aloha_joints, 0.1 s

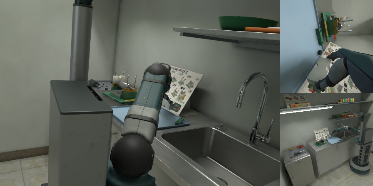R joints -53 54 53 19 -57, 563 643 993, 67 6 -74, -9 100 0, 86, tips 15 -1 125, 21 100 125, 4 100 126. Torso joints 571. Base. Camera -186 -495 1371, 43 87 -25, 90 -41 12
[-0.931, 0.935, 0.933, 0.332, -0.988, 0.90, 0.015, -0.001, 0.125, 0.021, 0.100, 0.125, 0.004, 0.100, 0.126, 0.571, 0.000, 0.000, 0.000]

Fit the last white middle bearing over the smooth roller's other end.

[-0.980, 0.838, 1.048, 0.315, -0.990, 0.74, 0.018, 0.043, 0.122, 0.021, 0.068, 0.126, 0.004, 0.084, 0.126, 0.571, 0.000, 0.000, -0.001]
